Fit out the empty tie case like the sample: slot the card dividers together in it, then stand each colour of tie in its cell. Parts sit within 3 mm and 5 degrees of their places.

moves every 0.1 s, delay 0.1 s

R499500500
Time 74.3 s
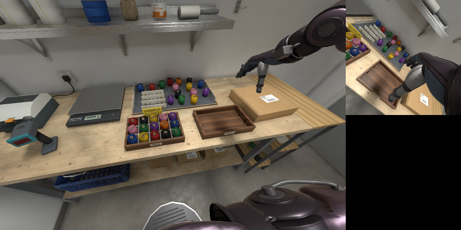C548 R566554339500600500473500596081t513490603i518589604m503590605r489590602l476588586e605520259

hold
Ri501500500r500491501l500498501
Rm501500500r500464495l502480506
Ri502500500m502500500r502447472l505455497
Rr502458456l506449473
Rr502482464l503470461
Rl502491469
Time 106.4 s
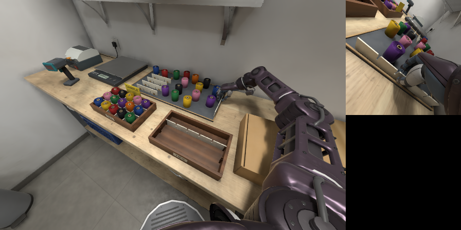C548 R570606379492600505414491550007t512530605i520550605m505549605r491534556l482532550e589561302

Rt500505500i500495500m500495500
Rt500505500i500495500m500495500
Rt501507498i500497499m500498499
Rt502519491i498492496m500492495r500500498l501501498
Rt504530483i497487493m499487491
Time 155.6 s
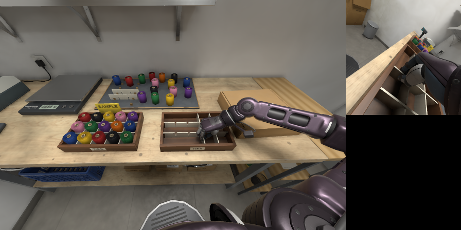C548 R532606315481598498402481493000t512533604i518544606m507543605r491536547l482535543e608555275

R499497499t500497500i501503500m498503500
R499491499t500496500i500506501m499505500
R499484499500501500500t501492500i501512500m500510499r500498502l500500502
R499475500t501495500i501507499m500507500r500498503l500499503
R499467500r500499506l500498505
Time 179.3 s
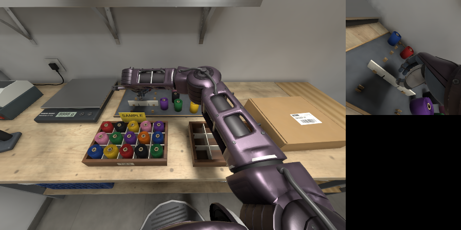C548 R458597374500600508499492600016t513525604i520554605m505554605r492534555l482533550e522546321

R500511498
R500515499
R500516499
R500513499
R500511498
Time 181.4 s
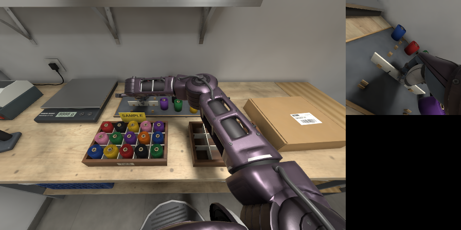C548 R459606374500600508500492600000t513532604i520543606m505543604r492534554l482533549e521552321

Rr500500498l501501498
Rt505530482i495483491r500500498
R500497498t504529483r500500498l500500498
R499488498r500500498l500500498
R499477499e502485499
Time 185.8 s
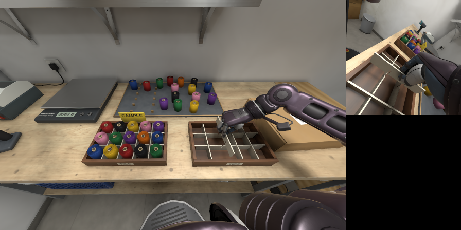C548 R550593312491600499400491498000t512534603i520543606m505544604r491536547l481535543e613556261

hold
hold
R499503500503503503500e500508492
R499506500505505505500
R499506500
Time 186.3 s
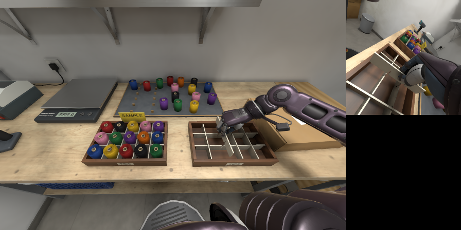C548 R549594313489599501401489500000t512534603i520543606m505544604r491536547l481535543e613557260

R499506499501501501500
R499505499
R499504498
R499504499
R499504500498500500500
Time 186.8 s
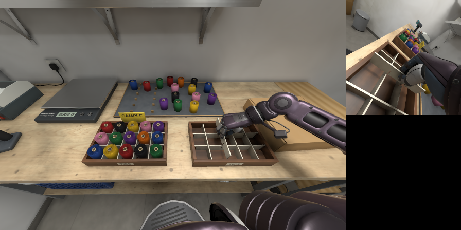C548 R549597312486599505401486502000t512534603i520543606m505544604r491536547l481535543e613559257

R499504501497500500500
R499505502497500500500
R499504502497500499500
R499503501
hold
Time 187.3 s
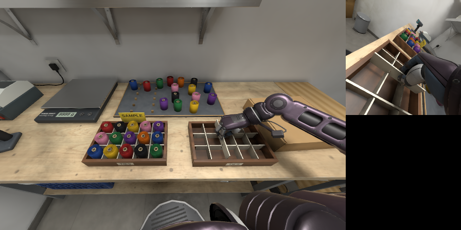C548 R549600313486599500401486503000t512534603i520543606m505544604r491536547l481535543e613558259

hold
hold
hold
R499506500499500500500
R499512500498500500500i494481490
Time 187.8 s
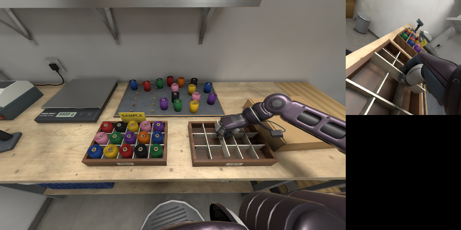C548 R549600313487599500401487503000t512534603i520543606m505544604r491536547l481535543e613558259

R499513500497500500500
R499512500
R499508500499501500500
R499504500
R499502500500500500500
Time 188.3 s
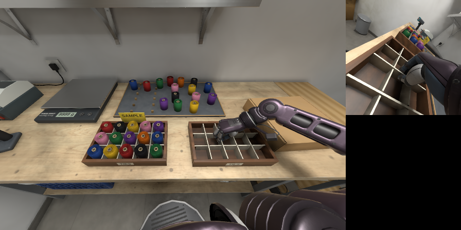C548 R549606313486599496401486504000t512534603i521543606m505544604r491536547l481535543e613558261

hold
hold
Rt502515494i497490496m500493497
R499500500500499500500t500499500i500499500m500499500
R499499500t500498500i500502500m500502500
R499497500t500497500i500506501m500504500
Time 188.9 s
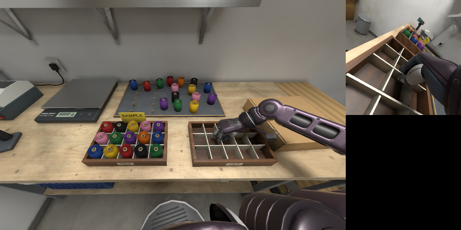C548 R549606313486599496401486503000t512532604i522544606m505545605r491536547l481535543e613558261

R499489500t500491500i500512499m500511500r500500501l500500501
R499479500500501500500t500476499i500526497m500520500r501497503l501498504
R498468500t500477500i500526497m500522500r500499504l500499503
R496462504500502500500i499517499r500499503l501498504
R490468518500508500500m500508500r500501504l500499503
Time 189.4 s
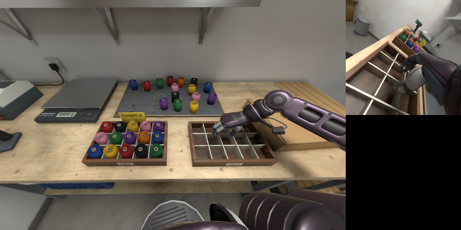C548 R549596313486599497401486504046t512510604i521570604m505568605r492534550l482534546e613557261

R482479533500514500500i499501501l501499502
R477490542500517499500r500500503l500500501
R476497544500518499500l500500501
R475500545501518499500l500500501
R475500545501519499500r500499501
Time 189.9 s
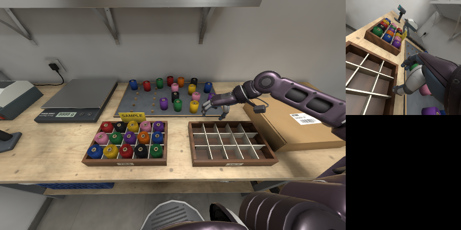C548 R539588332487599500406487531054t512506604i520573605m505572605r492534554l482533549e609552274

R475500545501519499500e481487533
R476501544501519499500e479485532
R476500545502519499500
R476500545501519499500
R476501545501519499500
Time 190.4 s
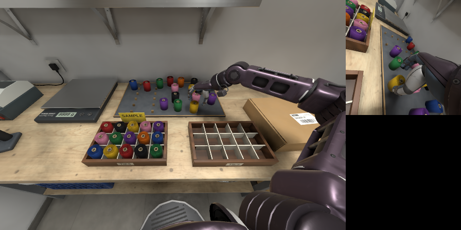C548 R527588357489599505421489561054t512506604i520573605m505572605r492533555l482533550e598545292

R476501545501519499500
R476500545501519499500e462488530
R475500545501519498500
R475500545501519498500
R476501545501519499500
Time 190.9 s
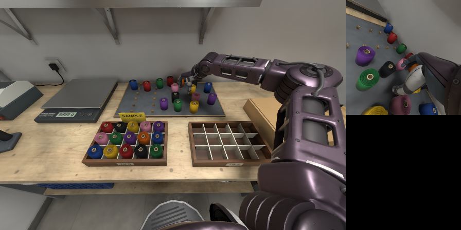C548 R514588382493600507447490584054t512506604i520573605m505572605r492533555l482533550e578539309

R477501544501519499500
R478502542500518498500e442502518
R482504533500514498500
R487505524501510499500
R494507512501506499500
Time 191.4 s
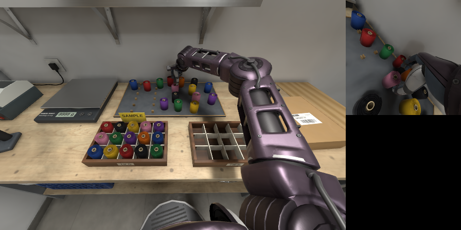C548 R503589403497600507474492596054t512506604i520573605m505572605r492533555l482533550e550540320

R499507503
R501506499
R500504499
hold
hold
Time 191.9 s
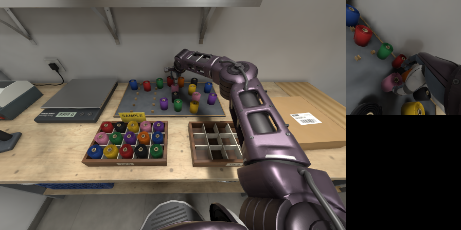C548 R503592405498600508478492597054t512506604i520573605m505572605r492533555l482533550e544543322

hold
hold
hold
R500499498
R500499497
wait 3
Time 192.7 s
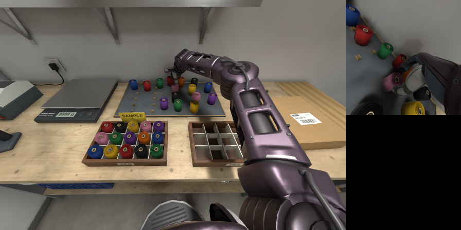C548 R503592405498600508477492597054t512506604i520573605m505572605r492533555l482533550e545543322

R501507499
R502515499501500501500
R502519499
R501517499
R499510499
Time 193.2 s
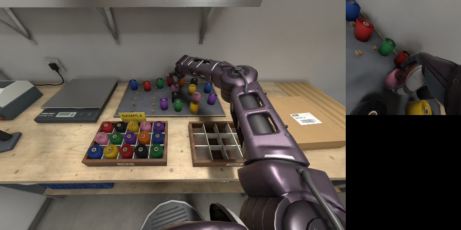C548 R504599405497600509478491597054t512506604i520573605m505572605r492533555l482533550e546546322

hold
hold
hold
Rt500506500i500495500m500495500
hold
Rt500506500i500495500m500495500
